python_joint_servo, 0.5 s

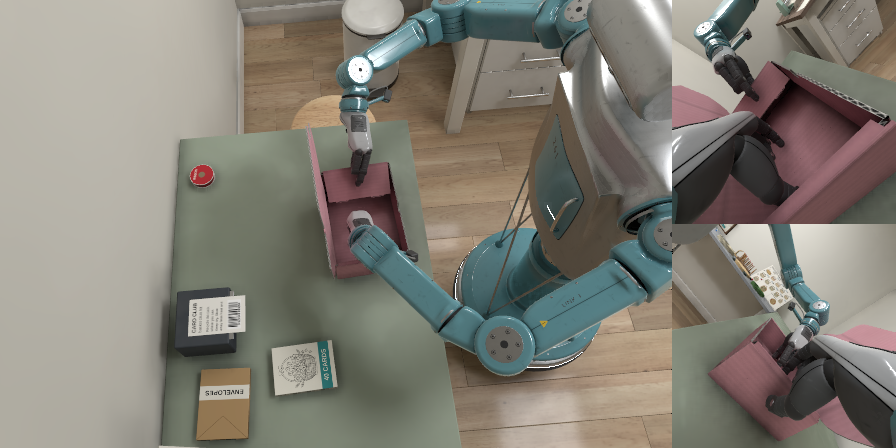R joints 68 41 -62 83 119 -55 -78, 549 -107 63, 17 41 -90, -6 91 40, 20, tips 15 25 124, 15 77 125, 6 44 75. L joints 81 27 -81 81 90 -52 -42, 563 47 17, 16 1 -99, -8 100 -1, 48, tips 13 -3 124, 14 -88 125, 6 -44 73. Torso joints 246. Base. Camera 603 563 1143, 0 -45 -89, -100 8 -4
right.servo_j([1.180, 0.719, -1.086, 1.441, 2.075, -0.963, -1.356])
right.gripper.move(0.020)
right.move_thumb(0.015, 0.025, 0.124)
right.move_index(0.015, 0.077, 0.125)
right.move_middle(0.006, 0.044, 0.075)
left.servo_j([1.406, 0.479, -1.410, 1.409, 1.563, -0.909, -0.736])
left.gripper.move(0.048)
left.move_thumb(0.013, -0.003, 0.124)
left.move_index(0.014, -0.088, 0.125)
left.move_middle(0.006, -0.044, 0.073)
torso.move(0.246)
base.move(0.000, 0.000, 0.000)

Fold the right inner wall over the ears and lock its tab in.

right.servo_j([1.206, 0.725, -1.128, 1.423, 2.089, -0.960, -1.372])
right.gripper.move(0.016)
right.move_thumb(0.015, 0.028, 0.124)
right.move_index(0.015, 0.077, 0.126)
right.move_middle(0.006, 0.044, 0.074)
left.servo_j([1.383, 0.474, -1.413, 1.383, 1.575, -0.902, -0.772])
left.gripper.move(0.050)
left.move_thumb(0.015, -0.002, 0.124)
left.move_index(0.015, -0.091, 0.125)
torso.move(0.244)
